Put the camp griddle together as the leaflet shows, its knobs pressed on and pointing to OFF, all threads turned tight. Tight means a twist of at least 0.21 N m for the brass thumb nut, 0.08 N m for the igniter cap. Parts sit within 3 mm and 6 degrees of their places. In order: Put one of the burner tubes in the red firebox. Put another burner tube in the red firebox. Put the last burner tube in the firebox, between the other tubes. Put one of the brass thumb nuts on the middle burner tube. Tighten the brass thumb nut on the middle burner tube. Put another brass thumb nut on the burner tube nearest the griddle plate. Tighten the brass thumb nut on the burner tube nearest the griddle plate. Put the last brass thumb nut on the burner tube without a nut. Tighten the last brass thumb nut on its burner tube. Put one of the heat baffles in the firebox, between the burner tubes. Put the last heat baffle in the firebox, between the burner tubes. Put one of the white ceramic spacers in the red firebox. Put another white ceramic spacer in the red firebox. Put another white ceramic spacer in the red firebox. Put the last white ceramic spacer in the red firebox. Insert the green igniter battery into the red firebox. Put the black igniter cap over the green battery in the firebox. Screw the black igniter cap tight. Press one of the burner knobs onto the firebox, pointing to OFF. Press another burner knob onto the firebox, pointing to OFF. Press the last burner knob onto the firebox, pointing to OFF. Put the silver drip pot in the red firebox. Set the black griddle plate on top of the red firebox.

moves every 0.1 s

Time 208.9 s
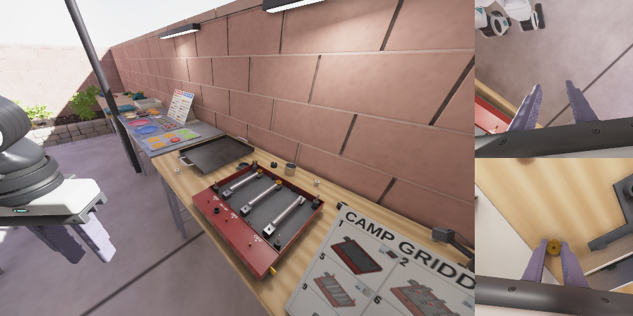C532 R611632280500600500600500496026e637542213 L430583290500600500400500496046e368530248

R495488510500491500500
R490487520500481500500
R485489530500472500500
R481491538500466500500
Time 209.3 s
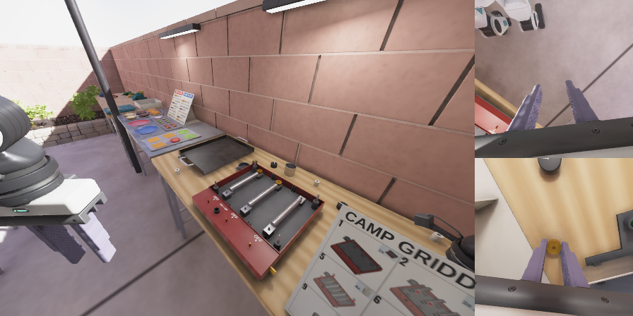C532 R607627289499600500597501523026e638543222 L430583290500600500400500496046e368530248

R480491541500463500500
R479491542501462500500
R479491543501461500500
R479491543501461500500e489500547
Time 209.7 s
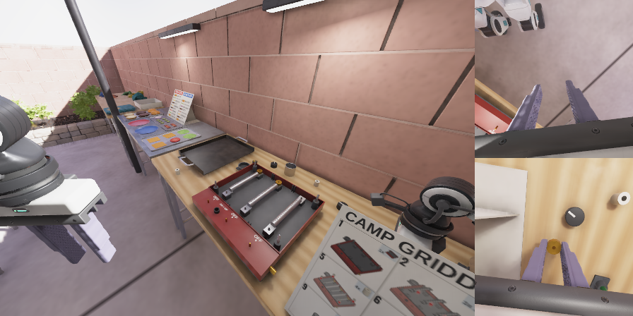C532 R597623307500600500569501572026e635546243 L430583290500600500400500496046e368530248

R478491543501461500500e486497545
R478490542501461500500
R478490542500461500500
R478490542500461500500
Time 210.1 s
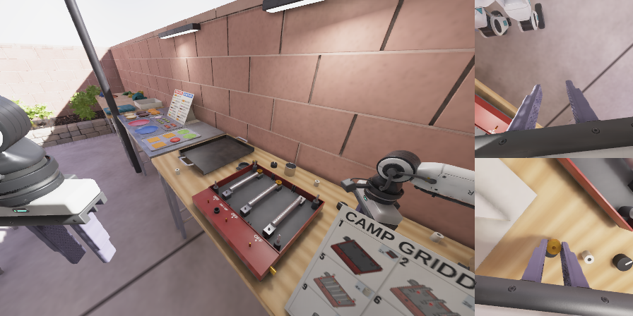C532 R588619326499600499517501599026e628545263 L430583290500600500400500496046e368530248

R478491542501461500500
R477490542501461500500
R477490542501460500500
R477491542501460500500
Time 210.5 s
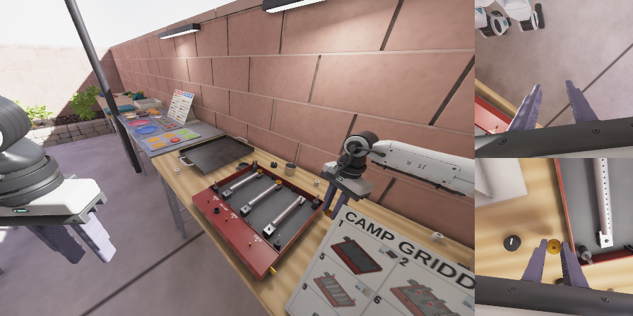C532 R577615344499600499458501591026e615545280 L430583290500600500400500496046e368530248

R477493542501461499500
R477495541501462499500
R479498538501465500500
R484505529501474500500
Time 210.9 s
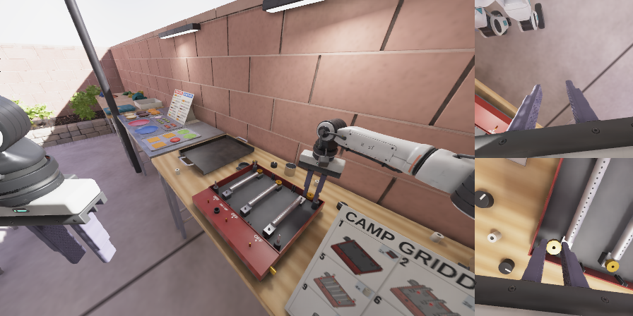C532 R567613362500600499416501554026e596544293 L430583290500600500400500496046e369530248

R491511518502483500500
R497509508501491500500
hold
R500500500
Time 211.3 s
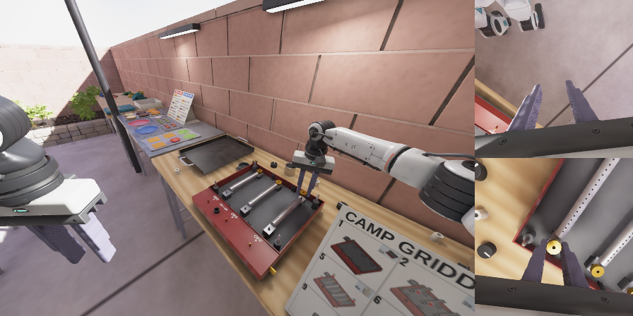C532 R564616367500600500408500539026e590546296 L430583290500600500400500496046e368530248

hold
hold
R500502501
R501504502
R501505501
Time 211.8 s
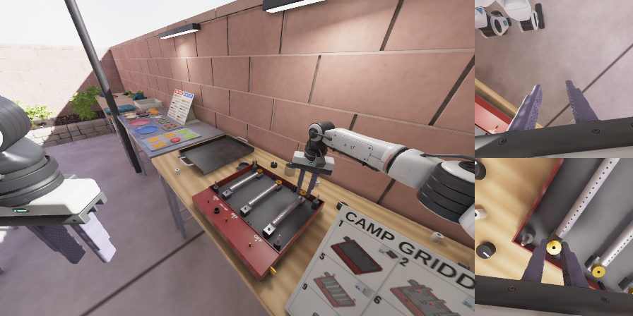C532 R565617367500600499408500540026e589546296 L430583290500600500400500496046e369530248

R500505500
R500505500
R500505500
R500505500
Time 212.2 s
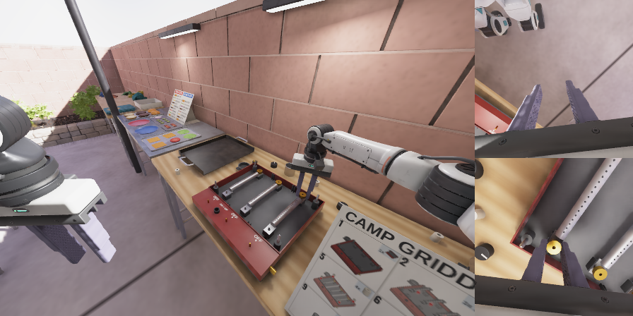C532 R565619367500600499408500540026e589547296 L430583290500600500400500496046e368530248

R500505500
hold
R500501500
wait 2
R501501500500516500500
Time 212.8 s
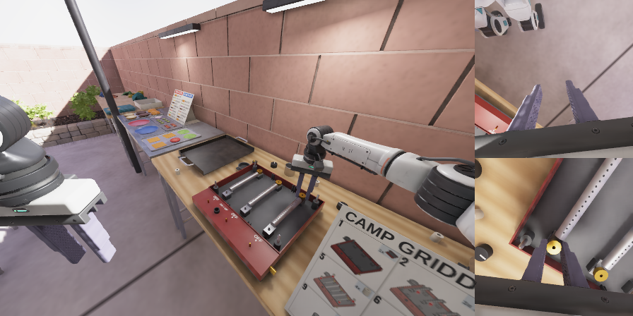C532 R565620367500600500408500540026e589548297 L430583290500600500400500496046e369530248

R501500500500532500500
R501500500500538499500
R501500500500539499500
R501500500500538500500
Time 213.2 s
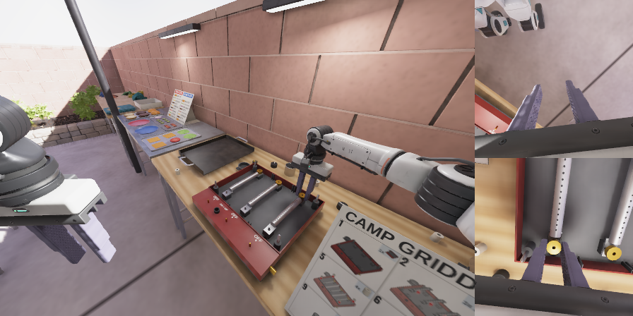C532 R565620367500600500441500581026e589548296 L430583290500600500400500496046e369530248

R501500500500535500510e501497499
R501500500500522500507
R501500500500508500500
hold
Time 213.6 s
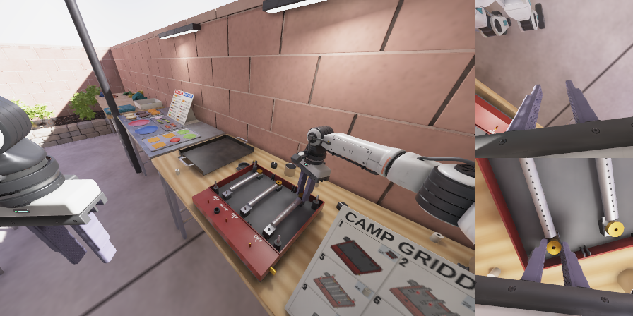C532 R565621367500600500472500596033e590548296 L430584290500600500400500496046e369530248

hold
R499500500
R499499500
R499493500
R499488499
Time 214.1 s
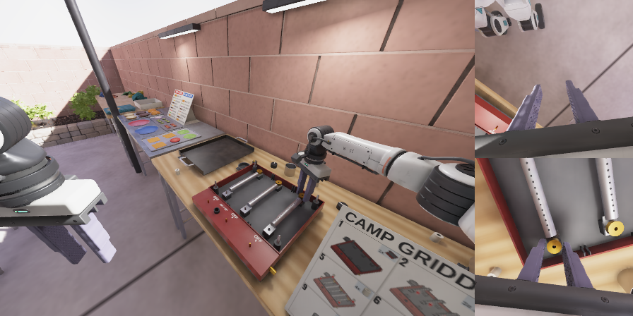C532 R565620367500600500471500596033e590547296 L430584290500600500400500496046e368530248

R499490499
R499495500501500500467
hold
R500500500500500500500
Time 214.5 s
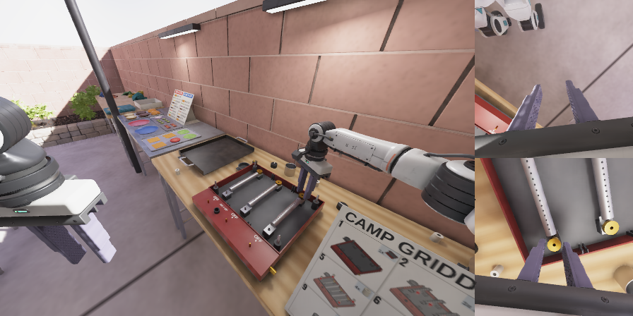C532 R565617367500600501471499596033e591546296 L430584290500600500400500496046e368530248

hold
hold
hold
R500501500
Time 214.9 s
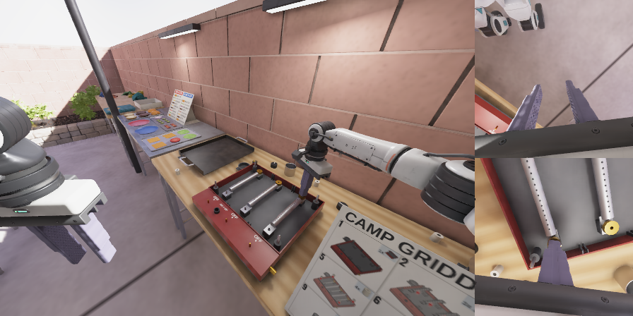C532 R565617367500600500471500596000e590546296 L430584290500600500400500496046e368530248

R500505500
R500508500500504500500
R500506500500524500500
R500503501500546500500
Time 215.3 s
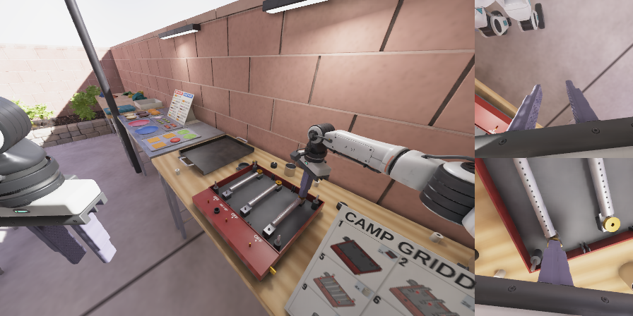C532 R565618367500600500486500599000e590547296 L430584290500600500400500496046e369530249

R500503501500556500500
R501503501500558500500
R501504501500559500500
R501504501500559500500
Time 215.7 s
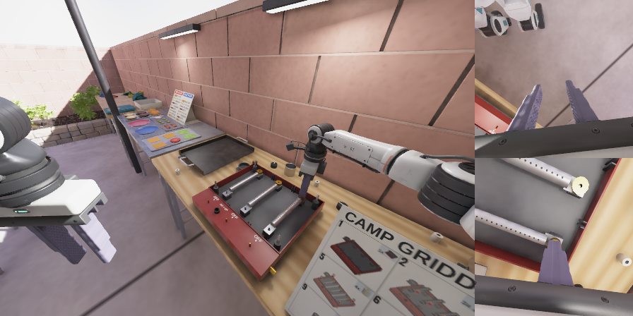C532 R565618367500600500566500575000e590547297 L430584290500600500400500496046e369530249

R501504500500559500500
R501504500500559500500
R501504500500558500500
R501503500500558500500
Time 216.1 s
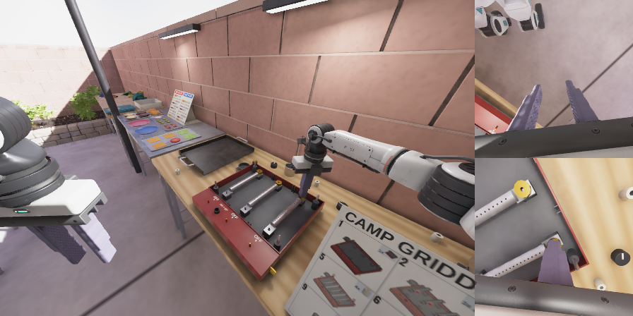C532 R564618367500600500600500498000e590547296 L430584290500600500400500496046e369530248

R501504500500559500500e500498501
R501504499500559500500
R501504499500558500500
R501504499499558500500
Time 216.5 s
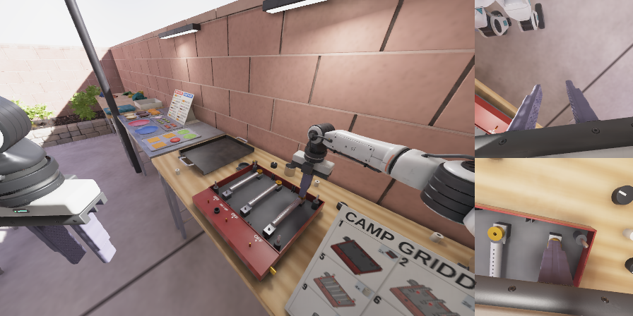C532 R564618367500600501563501422000e590546296 L430584290500600500400500496046e369530248

R501504499499559500500
R501504499499559500500
R501504499499558500500
R500504499500558500500
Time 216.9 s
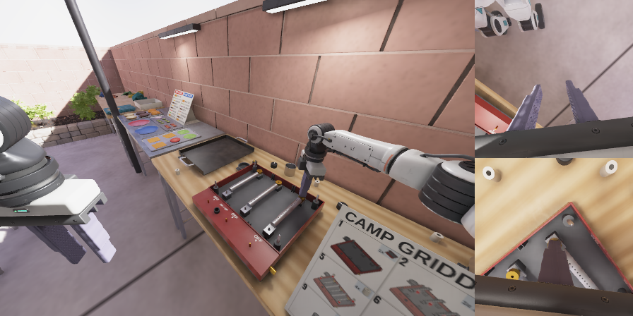C532 R565618367500600500480500402000e590546296 L430584290500600500400500496046e369530248

R500504499500559500500
R500504499499555500500
R500504499499534500500
R500503499500512500500
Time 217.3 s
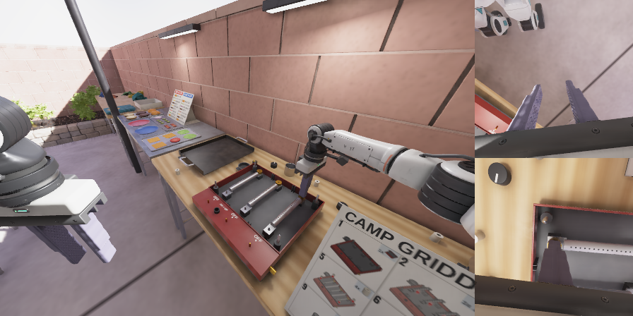C532 R565618367500600500420500440000e590546296 L430584290500600500400500496046e369530248

hold
hold
R500500499
R500498499499496500500
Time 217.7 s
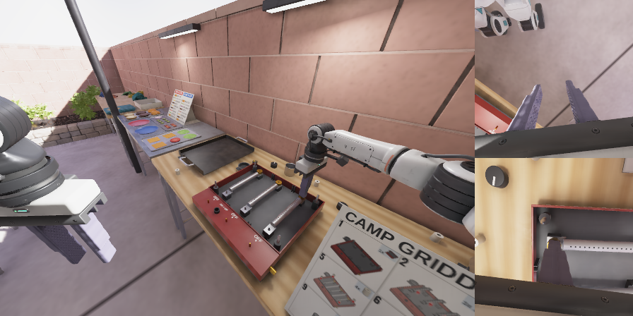C532 R565618367500600500420500440000e590546296 L430584290500600500400500496046e368530248

R500497500500475500500
R499498500500453500500
R500500500500444500500
R500500500500441500500
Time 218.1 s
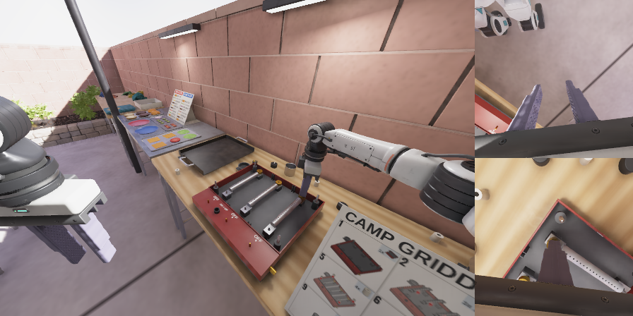C532 R565617367500600500476500403000e590546296 L430584290500600500400500496046e369530248

R501500500500441500500
R500500500500441500500
R500500500500441500500
R500500500500441500500
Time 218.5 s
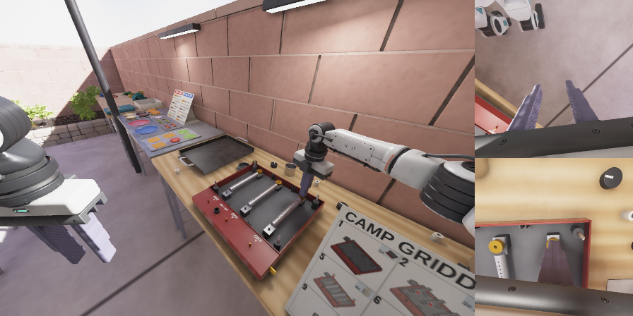C532 R565617367500600500561500421000e590546296 L430584290500600500400500496046e368530248

R500500500500441500500
R500500500500441500500
R500500500500441500500
R500500500500441500500
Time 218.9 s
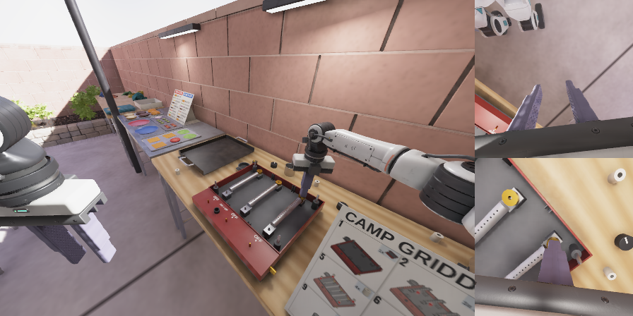C532 R565617367500600500600500498000e590546296 L430584290500600500400500496046e368530248

R500500500500441500500
R500500500500441500500
R500500501500441500500
R500500501500441500500
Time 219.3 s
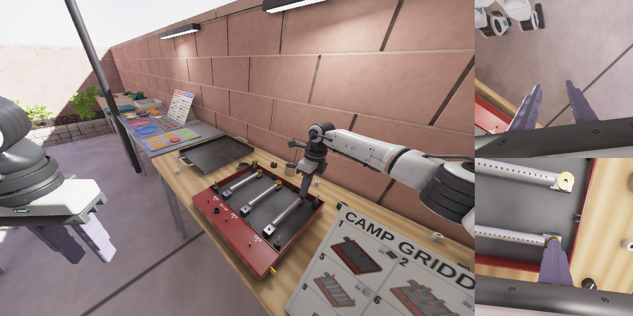C532 R565617367500600500564500576000e590546296 L430584290500600500400500496046e368530248

R499500500500441500500
R500500500500441500500
R500500500500441500500
R500500500500441500500
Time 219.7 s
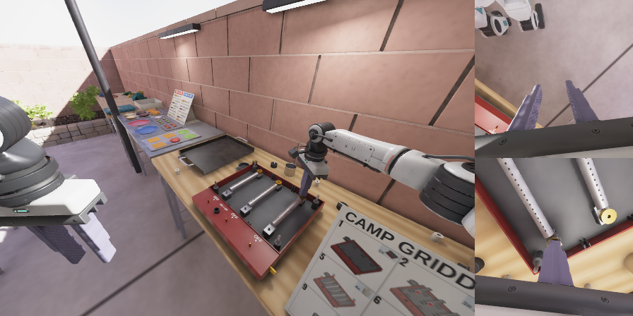C532 R565617367500600500481500598000e590547296 L430584290500600500400500496046e368530248

R500500500500440500500
R500500500500440500500
R500500500500441500500
R501500500500441499500
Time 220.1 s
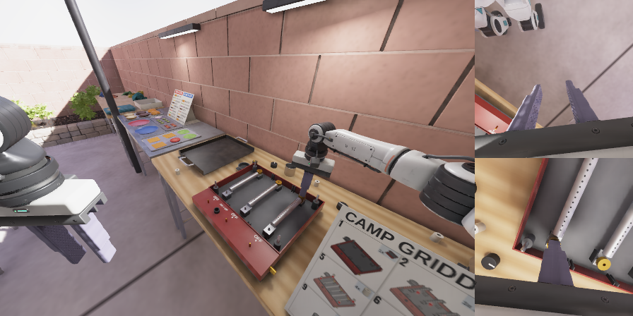C532 R565617367499600500411499546000e590547296 L430584290500600500400500496046e368530248

R500500500500441499500
R500501500500445500500
R500503500500466500500
R500506500500492500500
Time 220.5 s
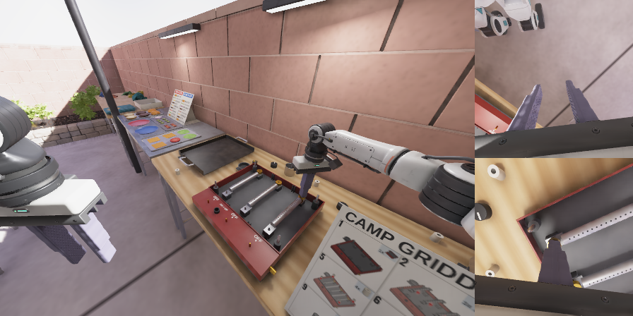C532 R565618367500600500401500485000e590547296 L430584290500600500400500496046e368530248

R500504500500523500500
R500503500500547500500
R500504500499558500500e498499501
R500504500500560500500e500497500
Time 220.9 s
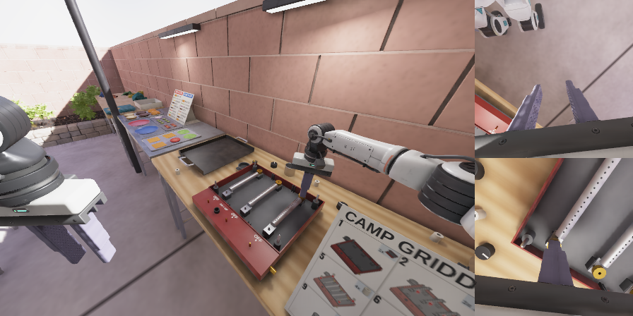C532 R565618367500600500413500550000e590546296 L430583290500600500400500496046e369530249

R500504500500561500500
R500504500500561500500
R500503500500560500500
R500503500500560500500
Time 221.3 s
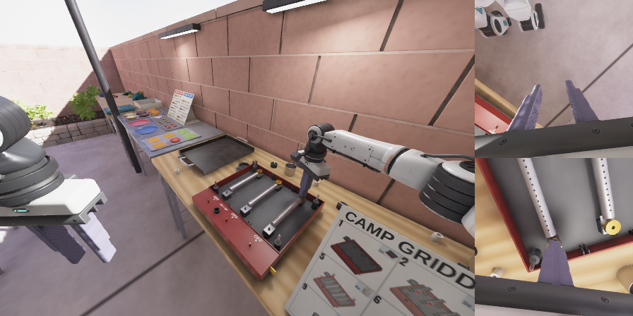C532 R565618367500600500485500599000e590546296 L430583290500600500400500496046e369530248

R501503500500561500500
R501503500500561500500
R501503500500560500500
R501503500500560500500
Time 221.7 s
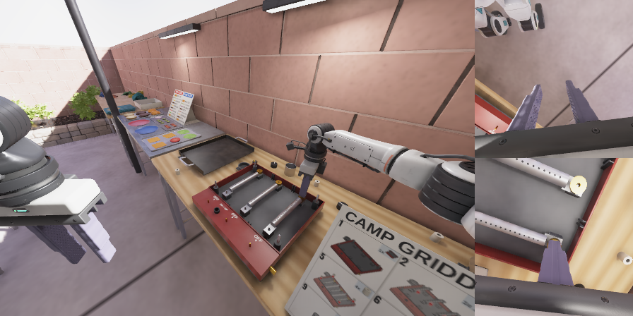C532 R564618367500600500568500574000e590546296 L430583290500600500400500496046e369530248

R501503500500561500500
R501503500500561500500
R500503500500560500500
R500503500500560500500
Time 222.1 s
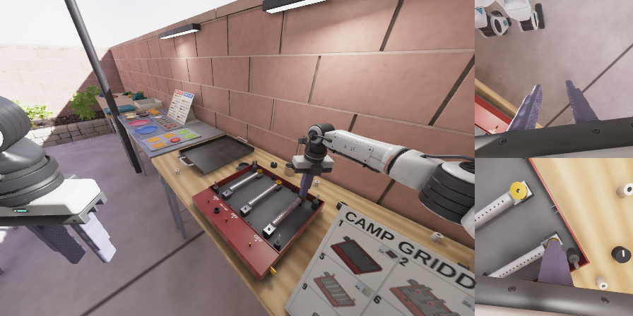C532 R565618367500600500600500493000e590546296 L430583290500600500400500496046e369530248

R500504499500560500500
R500504500500560500500
R500504500500561500500
R500504500500561500500
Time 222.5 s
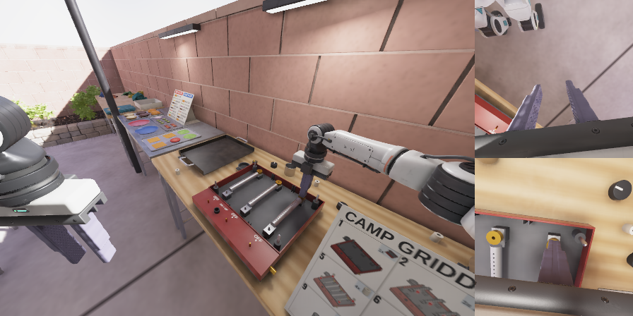C532 R565618367500600500557500418000e590547296 L430583290500600500400500496046e369530249

R500504500500560500500
R500504500500560500500e500497500
R500504500500560500500
R500504500500560500500
